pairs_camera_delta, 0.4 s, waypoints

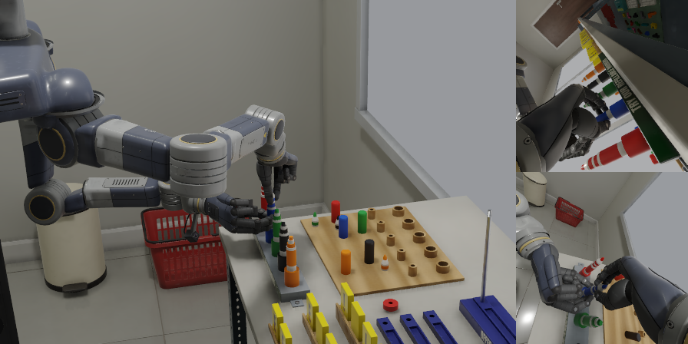R 28 52 1798, 4 91 40, 22 -40 89, 6, tips 15 37 123, 25 57 125, 6 58 124, -10 40 58, -21 40 53. L 24 100 1822, 100 -2 8, -8 -41 91, 12, tips 15 -33 124, 23 -60 125, 6 -61 125, -10 -43 56, -22 -41 51. Base. Camera 905, -4 -91 -41

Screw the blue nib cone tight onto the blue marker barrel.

R: position x=-3 y=+1 z=+0 rotation rx=+1.1 ry=+27.7 rz=+12.5 grip=-6 thumb thumb_x=+3 thumb_y=+13 thumb_z=-4 index index_x=-3 index_y=-8 index_z=-3 middle middle_x=+0 middle_y=-6 middle_z=-2 ring ring_x=-1 ring_y=+2 ring_z=-2 little little_x=+0 little_y=+1 little_z=-2 | L: position x=+0 y=+0 z=+0 rotation rx=+0.0 ry=-0.1 rz=+0.0 grip=-12 thumb thumb_x=+2 thumb_y=-18 thumb_z=-6 index index_x=-1 index_y=+8 index_z=-3 middle middle_x=-1 middle_y=+9 middle_z=-4 ring ring_x=+0 ring_y=+1 ring_z=+0 little little_x=+1 little_y=+0 little_z=+0 | base forward=+0 left=+0 turn_left=+0.0
